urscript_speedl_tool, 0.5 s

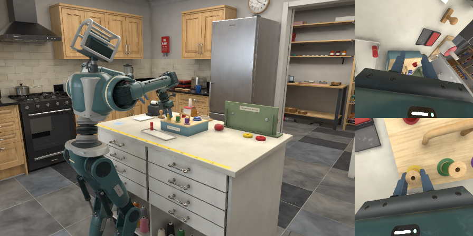R -61 407 1773, 22 95 23, 74 -1 -67, 31. L -245 313 1894, 53 83 19, 45 -46 76, 40. Base. Camera 512, 0 23 97, 100 0 0

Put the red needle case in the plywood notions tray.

speedl(in_tool([0.000, 0.001, 0.002, 0.00, 0.00, -0.02]), a=5) # right
rq_move(148) # right
speedl(in_tool([0.000, 0.000, 0.000, 0.00, 0.00, 0.00]), a=5) # left
rq_move(161) # left
set_base([0.000, 0.000, 0.000])
